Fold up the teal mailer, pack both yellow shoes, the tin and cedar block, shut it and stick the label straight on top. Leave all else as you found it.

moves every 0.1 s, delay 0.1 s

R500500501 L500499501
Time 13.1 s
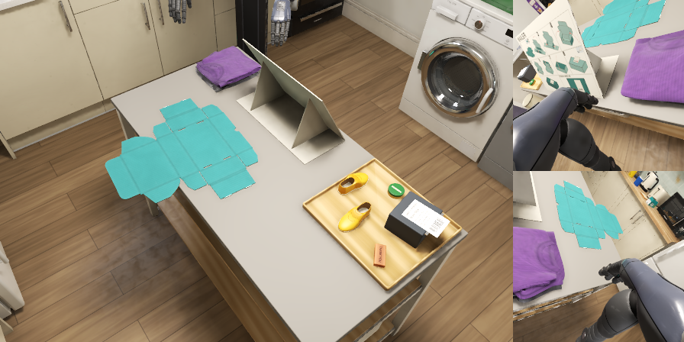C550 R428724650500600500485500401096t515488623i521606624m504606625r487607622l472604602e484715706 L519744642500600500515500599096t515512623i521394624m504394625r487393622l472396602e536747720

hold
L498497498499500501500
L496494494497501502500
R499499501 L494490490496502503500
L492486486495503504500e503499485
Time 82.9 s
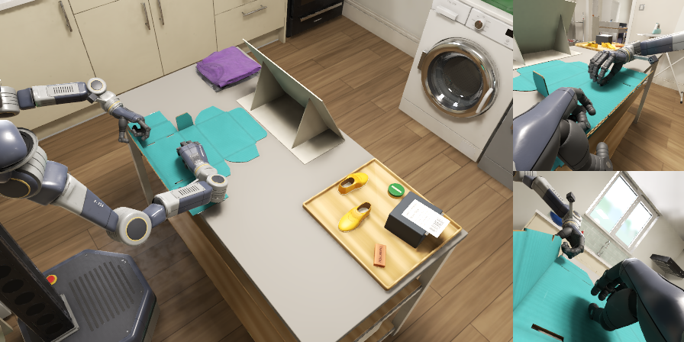C550 R436771496464570561463429560012t515534623i521562626m504562626r488562622l472564609e417732399 L392769512516569430402519497030t515484607i516423608m506456574r490460566l478461559e289731521

L514495515499500501500
Rt504466503 L518495511e517491517
L521496509
L522497503
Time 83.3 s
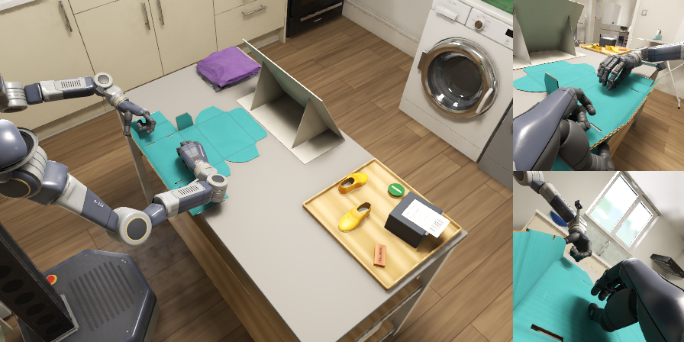C550 R436771496464570561463429560012t515534623i521562626m504562626r488562622l472564609e417732399 L398767518515568428402518497030t516484607i516423608m506456574r490460566l478461559e296728528

L521498496
L519498489t499499500
L516497483
Rt504467503 L513499477
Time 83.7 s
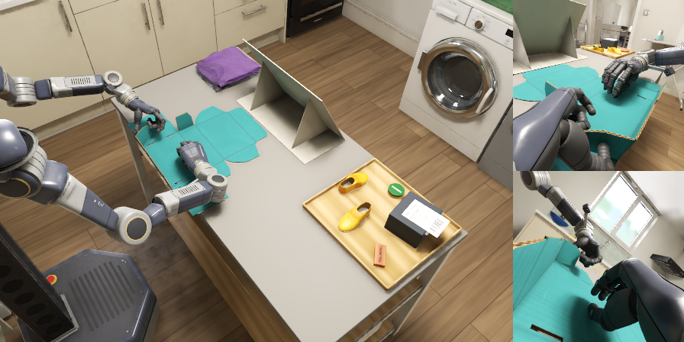C550 R436771496464570561463429560013t516534623i521562626m504562626r488562622l472564609e417732399 L407766517515568428402518497033t516486608i516423608m506455575r490460566l478461559e302728530

L511501474t500497499e503503497
Rt503468503 L506502476
L501503477
L497506478
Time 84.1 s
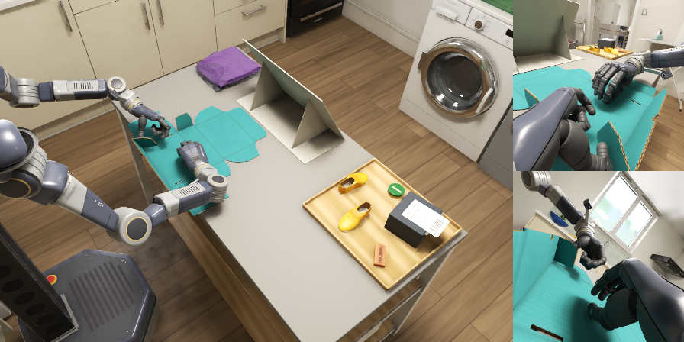C550 R436771495464570561464429560012t516535623i521562626m504562626r488562622l472564609e417732399 L411767507515568428402518497029t515483607i516423608m506456574r490460566l478461559e303730528

L493508478t501500500
L494506485
Rt502467503 L497503493t502501500
hold
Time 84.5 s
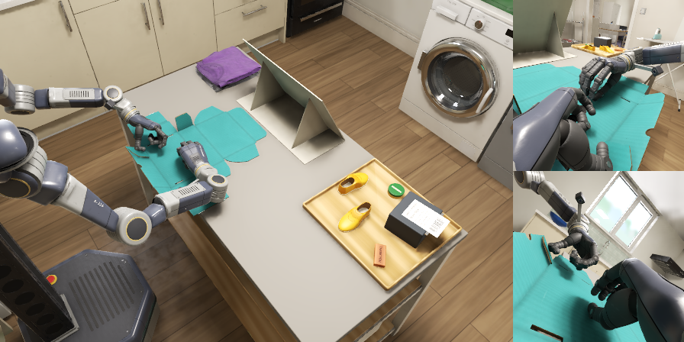C550 R436771495464570561464429560012t516535623i521562626m504562626r488562622l472564609e417732399 L409769500515568428402518497029t515483607i516423608m506456574r490460566l478461559e300732524

Rt501467502
L500500499t501501500
L507486504
Rt500467502 L516467510501501500500e514483523
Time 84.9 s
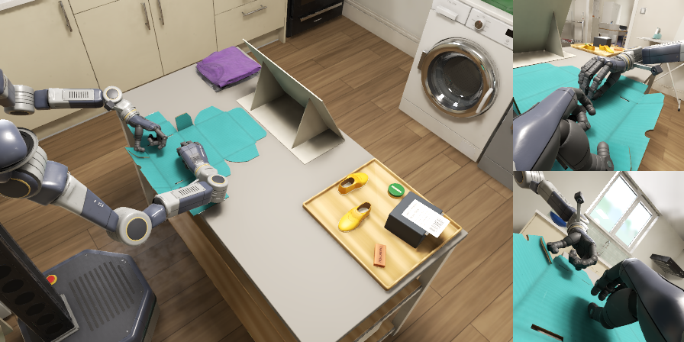C550 R436771495464570561464429560012t516535623i521562626m504562626r488562622l472564609e417732399 L409769500515568428402518497030t516484607i516423608m506456574r490460566l478461559e301731525

L517464521507506499500t500501500e521474533
L514473530516511497500e525469533
L512480536523514497500t499500500
Rt500467503 L510484539526515497500
